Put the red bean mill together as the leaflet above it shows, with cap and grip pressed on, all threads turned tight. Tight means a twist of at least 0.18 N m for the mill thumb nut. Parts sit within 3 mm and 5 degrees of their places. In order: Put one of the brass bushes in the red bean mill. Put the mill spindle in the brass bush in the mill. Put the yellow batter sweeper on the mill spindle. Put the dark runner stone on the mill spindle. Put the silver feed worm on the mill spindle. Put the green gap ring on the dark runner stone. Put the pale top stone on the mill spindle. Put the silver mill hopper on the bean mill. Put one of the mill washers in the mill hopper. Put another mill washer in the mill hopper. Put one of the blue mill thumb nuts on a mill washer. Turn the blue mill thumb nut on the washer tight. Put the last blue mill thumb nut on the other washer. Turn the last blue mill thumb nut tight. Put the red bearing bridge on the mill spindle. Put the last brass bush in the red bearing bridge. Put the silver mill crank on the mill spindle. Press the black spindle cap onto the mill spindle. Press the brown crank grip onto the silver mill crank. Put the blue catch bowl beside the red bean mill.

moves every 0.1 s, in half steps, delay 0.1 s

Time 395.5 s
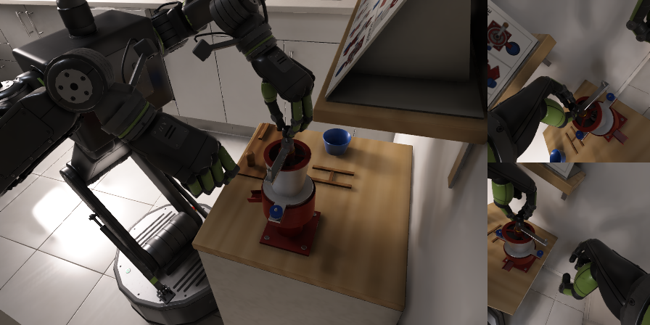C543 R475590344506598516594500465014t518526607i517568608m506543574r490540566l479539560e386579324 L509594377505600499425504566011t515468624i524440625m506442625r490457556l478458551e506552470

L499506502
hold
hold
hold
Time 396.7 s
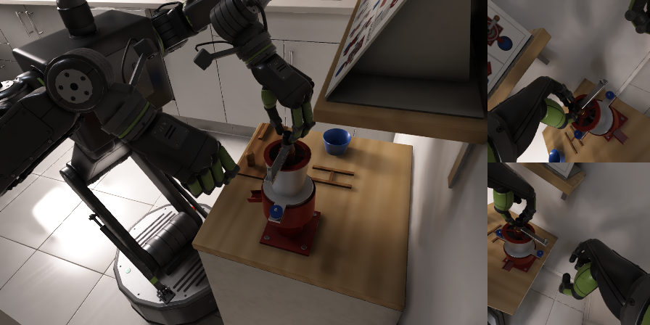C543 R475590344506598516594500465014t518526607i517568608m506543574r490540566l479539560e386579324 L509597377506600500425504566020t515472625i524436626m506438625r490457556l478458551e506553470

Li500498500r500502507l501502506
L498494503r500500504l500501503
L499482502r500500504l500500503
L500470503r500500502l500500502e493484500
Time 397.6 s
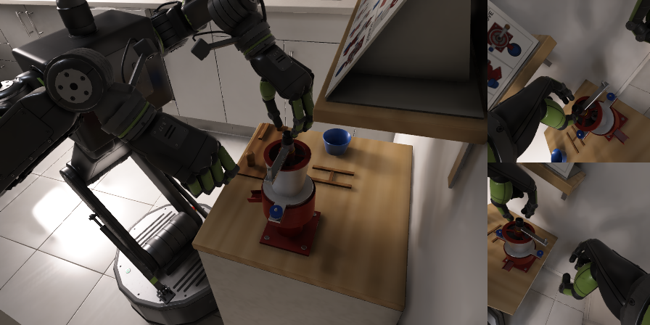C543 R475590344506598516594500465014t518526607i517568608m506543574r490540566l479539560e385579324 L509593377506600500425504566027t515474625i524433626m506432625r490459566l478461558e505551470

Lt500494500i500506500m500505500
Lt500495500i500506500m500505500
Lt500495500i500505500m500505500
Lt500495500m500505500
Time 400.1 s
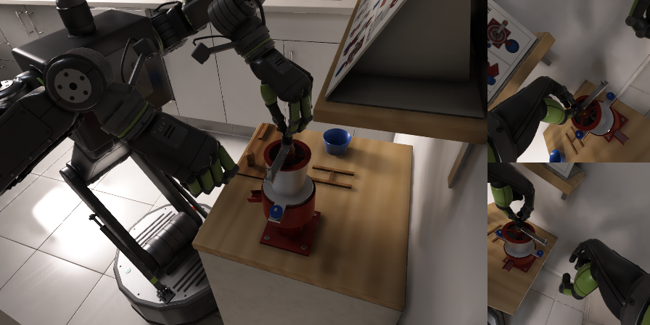C543 R475590344506598516594500465014t518526607i517568608m506543574r490540566l479539560e386579324 L509595378507600498425506566004t515462625i524444625m506444625r490460566l479460560e506552471

L499536504
L499540504
L499544504
L501548506
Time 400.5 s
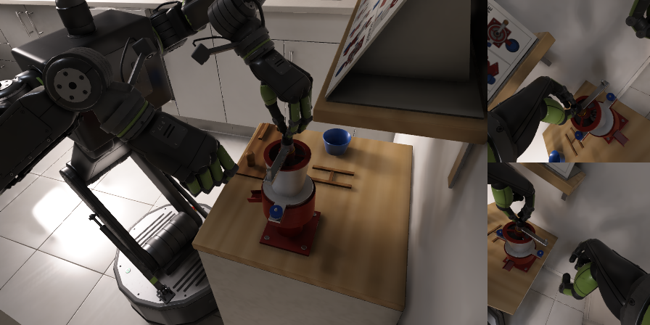C543 R475590345506598516594500465014t518526607i517568608m506543574r490540566l479539560e386579324 L509595378507600497425507566004t515463624i524444625m506444625r490460566l479461560e506553471

L501552506
L503500500500500500500t501500500
hold
L504504498
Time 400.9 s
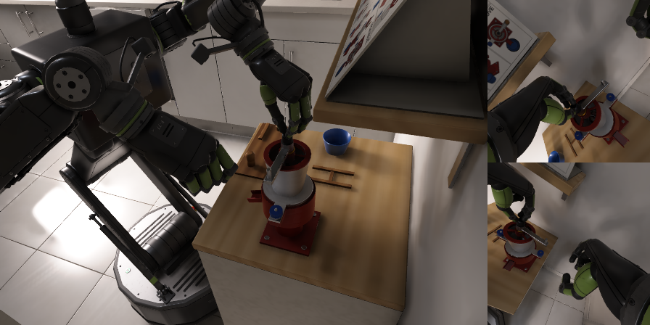C543 R475590345506598516594500465014t518526607i517568608m506543574r490540566l479539560e386579324 L509595378507600496425508566005t515463624i524443625m506443625r490460566l479460560e507553471

hold
hold
hold
Li500501500
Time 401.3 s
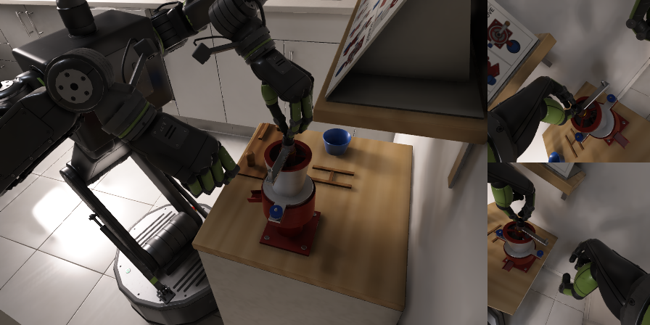C543 R475590344506598516594500465014t518526607i517568608m506543574r490540566l479539560e386579324 L510595377507600496425508566004t515463624i524443626m506444625r490460566l479460560e507553471

Lt501503500i500498500m500497500
R484498488 L500490503t501517500i501484500m500485500
R461498472 L499468504502498501500t501525499i500482499m500482500
R435498453 L495464514500494500500i499483499m500486500
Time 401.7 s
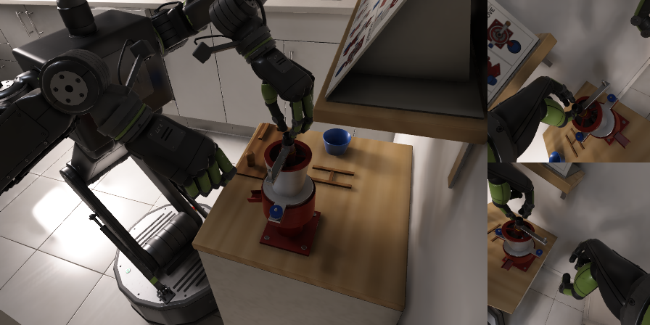C543 R473590342506598516594500465014t518526607i517568608m506543574r490540566l479539560e384579324 L510594377507600497425508566022t515471624i524434626m506435625r490460566l479460560e506553471

R419496441 L488478526500488500500t500507500i499493500
R426496446 L481510546500480503500t499498501i500499500
R445496460 L476536567500474503500e505496531
R469498478 L476558577500470503500i500501500e506502532
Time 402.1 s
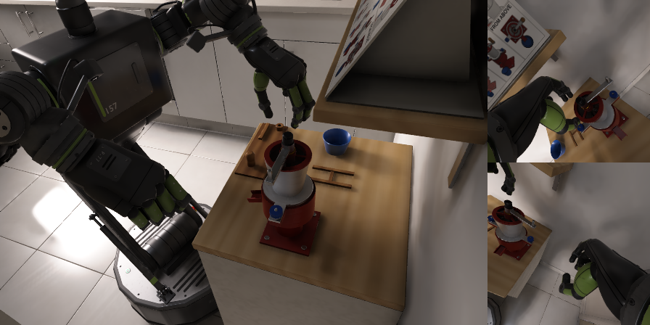C543 R458590331507598516594499465014t518526607i517568608m506543574r490540566l479539560e369581322 L507592384506600498418507557044t515483624i524424625m506425625r490460566l479460560e506550474

R489498492 L476568577500468503500t500499500e508510526
L471576573502468504500e509518514
R500498500500502500500 L470578568502470504500e510520507
R499498502 L472580566500468503500e510522500
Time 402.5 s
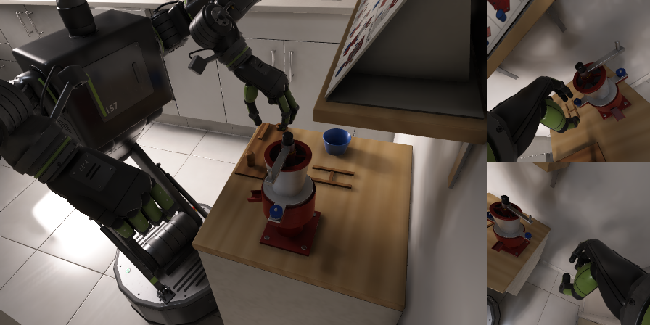C543 R456590329506598516594500465014t518526607i517568608m506543574r490540566l479539560e365582322 L501608400505600499407505537042t515482624i524425625m506425625r490460566l479460560e508552480

L473580564500468503500
L472580566500468503500
L472582566502468501500
L473582564502466501500e510536480
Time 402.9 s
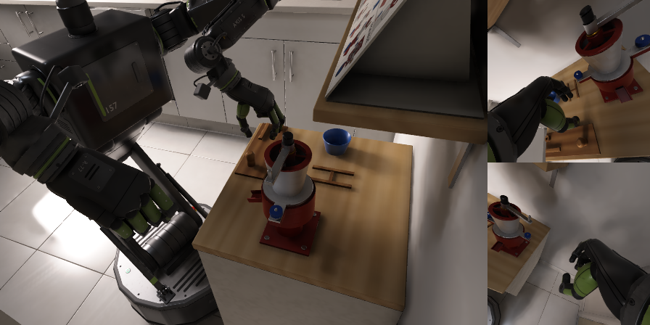C543 R456590328507598516593500464014t518526607i517568608m506543574r490540566l479539560e365582322 L496625414504600500401504514042t515482624i524425625m506425625r490460566l479460560e510558480

L474580563500466503500
L473580564499468502500
L473580564499468502500
L477568555500472503500
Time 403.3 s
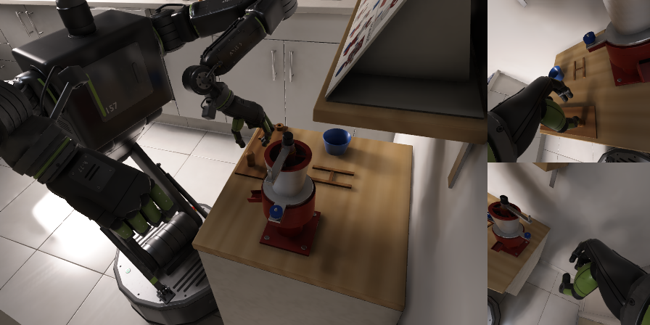C543 R456590328507598516593500464014t518526607i517568608m506543574r490540566l479539560e365582322 L490643427503600501401503490042t515482624i524425625m506425625r490460566l479460560e513568476

L482550541502480501500
L490528525500488500500e500518490
L495512511e499504494
hold
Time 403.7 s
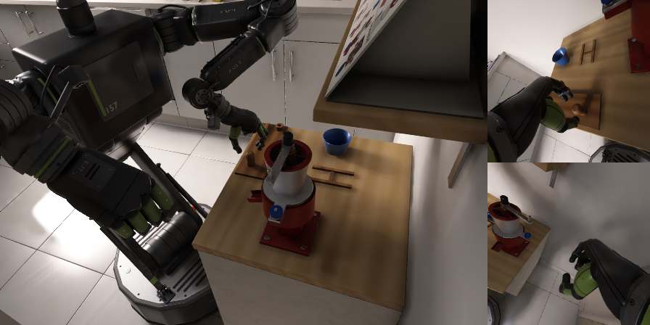C543 R456590329507598516593500464014t518526607i517568608m506543574r490540566l479539560e365582322 L487652435502600501403502477042t515482624i524425625m506425625r490460566l479460560e514577474

hold
hold
L500498503
hold
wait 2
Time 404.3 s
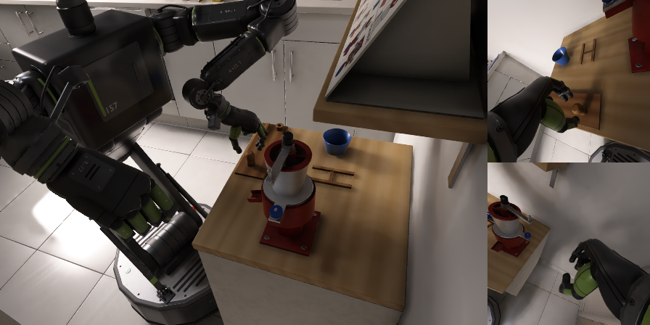C543 R456590328507598516593500464014t518526607i517568608m506543574r490540566l479539560e365582322 L487653435502600501403502477042t515482624i524425625m506425625r490460566l479460560e514577474

hold
hold
R501496506
hold
R501498506
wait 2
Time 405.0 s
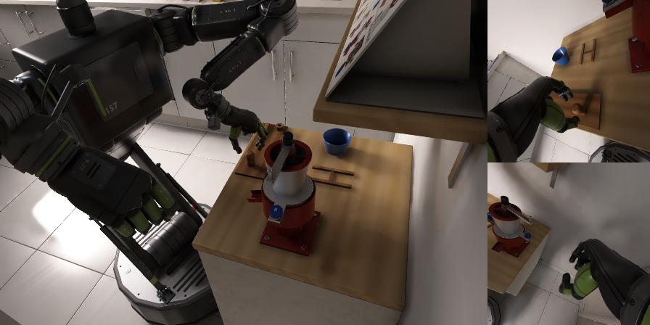C543 R456590329507598516593500464014t518526607i517568608m506543574r490540566l479539560e365582322 L487653435502600501403502477042t515482624i524425625m506425625r490460566l479460560e514576474

L502520501500498500500
L503540500
L503546500
L502538501
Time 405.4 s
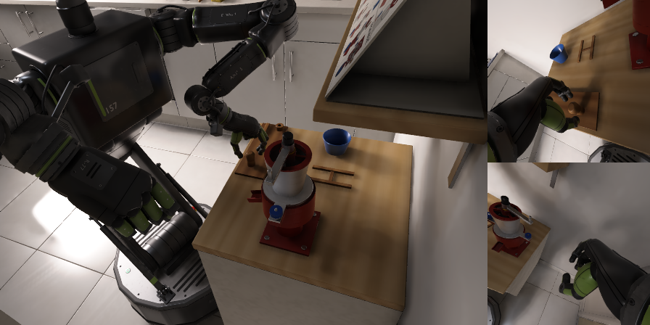C543 R456590329507598516593500464014t518526607i517568608m506543574r490540566l479539560e365582322 L487658434501600501403502476042t515482624i524425625m506425625r490460566l479460560e514580473

L500522503
hold
hold
Lt500495500i500505500m500505500
hold
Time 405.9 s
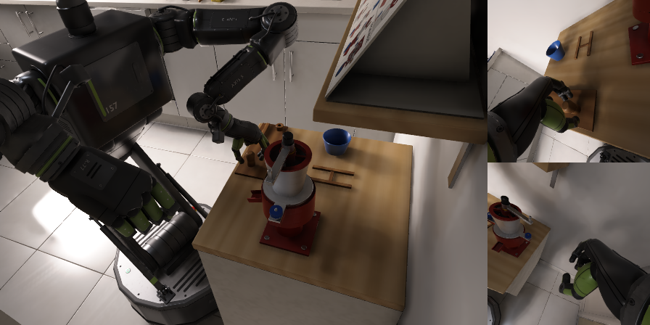C543 R456590329507598516593500464014t518526607i517568608m506543574r490540566l479539560e365582322 L487662434501600501403502476042t515482624i524425625m506425625r490460566l479460560e514583472

Lt500495500i500505500m500505500
Lt500496500i500505500m500505500
Lt500496500i500504500m500505500
Lt500495500i500505500m500505500
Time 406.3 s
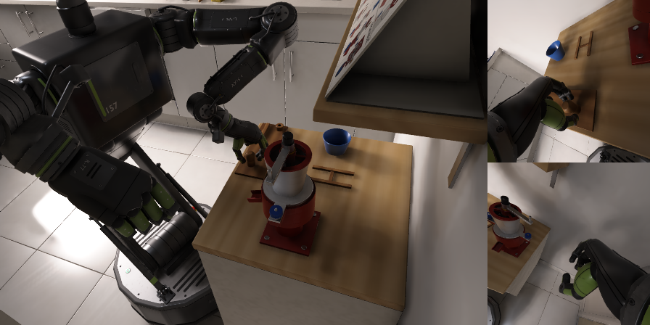C543 R456590329507598516593500464014t518526607i517568608m506543574r490540566l479539560e365582322 L487662434501600501403502476030t515476625i524431625m506431625r490460566l479460560e514583472

Lt500495500i500505500m500505500
Lt500495500i500505500m500505500
Lt500495500i500505500m500505500
Lt500500499i500500499m500505500
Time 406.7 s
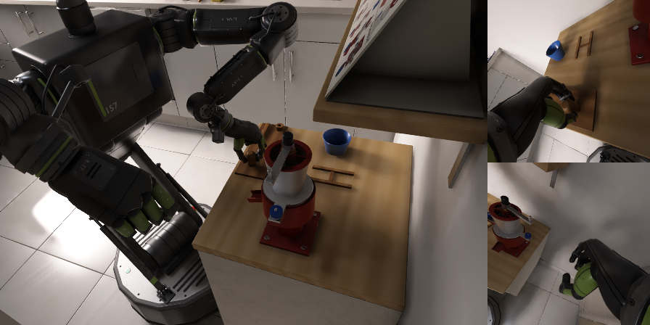C543 R456590329507598516593500464014t518526607i517568608m506543574r490540566l479539560e365582322 L487662434501600501403502476019t515471625i524436626m506437625r490460566l479460560e514583472

Lt500496498i500502499m500501499
Lt501490497i499504499m500503498r500500498l500500498
Lt501485497i499506499m500504498r500500497
Lt501489498i499505499r500500497l501500497
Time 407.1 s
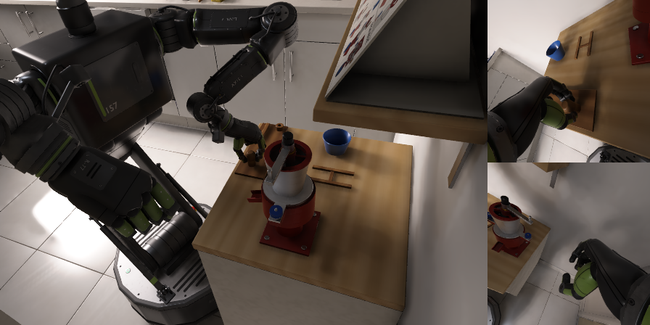C543 R456590329507598516593500464014t518526607i517568608m506543574r490540566l479539560e365582322 L487662434501600501403502476017t515470624i524437625m506439625r490460566l479460559e514583472

Li499506498r500500497
Lr500500497l501499498
Lm499505498r500500497l500500498
Lt500489497r500500497l500500498
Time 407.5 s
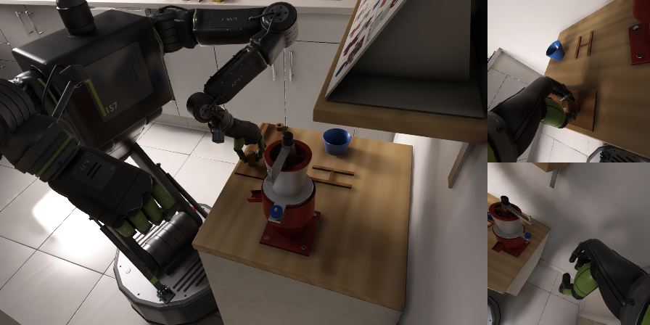C543 R456590329507598516593500464014t518526607i517568608m506543574r490540566l479539560e365582322 L487662434501600501403502476016t515469624i524437625m507439625r490460562l479460556e514583472

Lr500500497l500500498
L499494502r500499497l500499498
L499474502i499507498l500499498
L500448497498504499500t501488496r500499498l500499498e498460506
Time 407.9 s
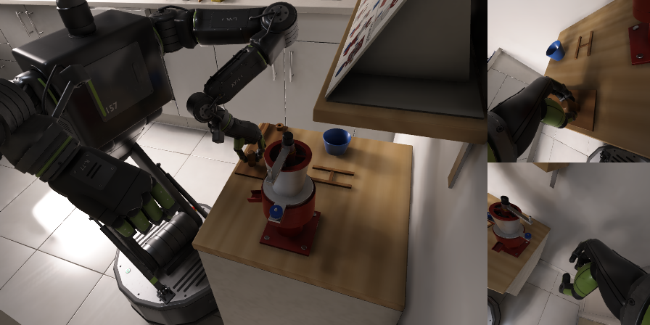C543 R456590329507598516593500464014t518526607i517568608m506543574r490540566l479539560e365582322 L487662434501600501403502476016t515469624i524437625m506439625r490460559l479460553e514583472

L501430481498510499500m500505497r500499499l500499498
L501422461500514500500m500506497
L501418444500516500500r499499499
L503418435500518500500t501487497r499499499e481430481
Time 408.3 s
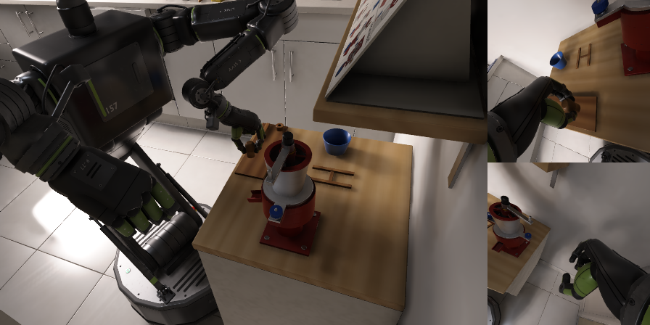C543 R456590329507598516593500464014t518526607i517568608m506543574r490540566l479539560e365582322 L488649430502600500402502482015t515469624i524437625m506440625r490459557l478458551e513574473

L504420431500518500500i499508498r500498499e473420476
L502420430500516500500e474434478
L502422430500516500500t501487496e477452481
L505424429498516499500e480462483
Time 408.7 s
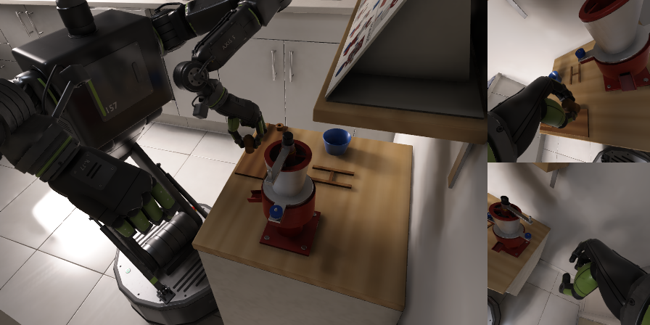C543 R456590329507598516593500464014t518526607i517568608m506543574r490540566l479539560e365582322 L488632415502600501400502495015t515469624i524438625m506440625r490457556l478458551e508559468

L507424429498516499500
L509426427499516502500
L511428424497518500500
L514432426498518499500
